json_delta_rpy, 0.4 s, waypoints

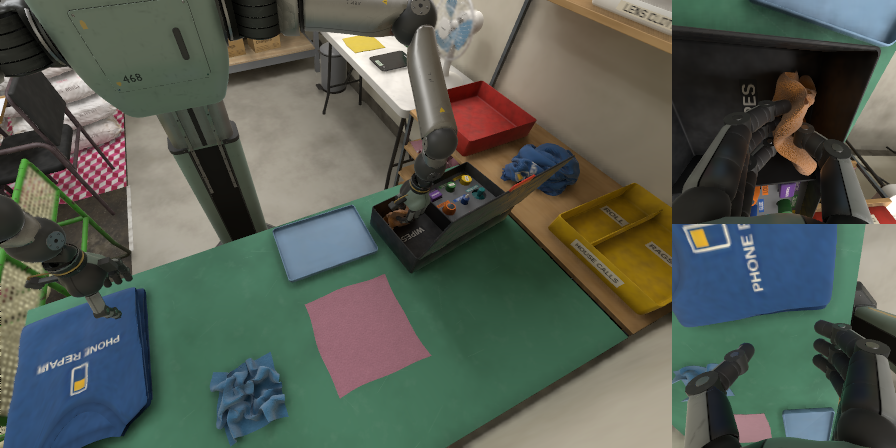R 420 -253 159, 0 0 -100, -100 0 0, 69, tips 0 -45 145, 23 42 147, 0 42 147, -23 42 147. L 388 534 71, -14 -2 -99, -98 -16 14, 1, tips 0 10 145, 23 -1 145, 0 -9 149, -23 3 145. Base. Camera 863 120 820, -55 21 -81, 36 93 0

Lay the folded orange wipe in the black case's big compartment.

{"right": {"position": {"x": -0.3, "y": -0.1, "z": 0.0}, "rotation": {"roll": 0.1, "pitch": 0.0, "yaw": 0.0}, "thumb": {"thumb_x": 0.0, "thumb_y": -0.4, "thumb_z": 0.0}, "index": {"index_x": 0.0, "index_y": 0.3, "index_z": 0.0}, "middle": {"middle_x": 0.0, "middle_y": 0.3, "middle_z": 0.0}, "ring": {"ring_x": 0.0, "ring_y": 0.3, "ring_z": 0.0}}, "left": {"position": {"x": 22.8, "y": 3.8, "z": -21.0}, "rotation": {"roll": -0.6, "pitch": 3.3, "yaw": 0.0}, "grip": 0.00, "thumb": {"thumb_x": 0.0, "thumb_y": -11.8, "thumb_z": -5.3}, "index": {"index_x": 0.0, "index_y": 2.9, "index_z": -1.3}, "middle": {"middle_x": 0.0, "middle_y": 11.3, "middle_z": -4.2}, "ring": {"ring_x": 0.0, "ring_y": 2.8, "ring_z": -1.2}}}
